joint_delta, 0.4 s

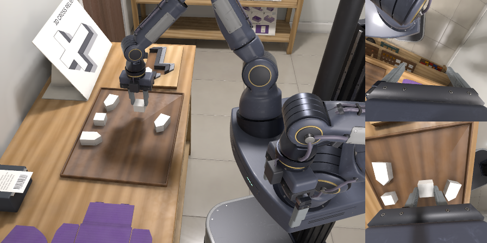R joints 25 28 8 102 -31 49 -63, 438 -357 83, 0 0 -100, -91 41 0, 38. L joints -34 -26 -17 120 -27 92 20, 230 279 296, 0 0 -100, 0 100 0, 110. Torso joints 463. Base. Camera 534 646 930, -18 -70 -69, -97 26 -1

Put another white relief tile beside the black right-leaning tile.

R609470500460538524341490 B500500500
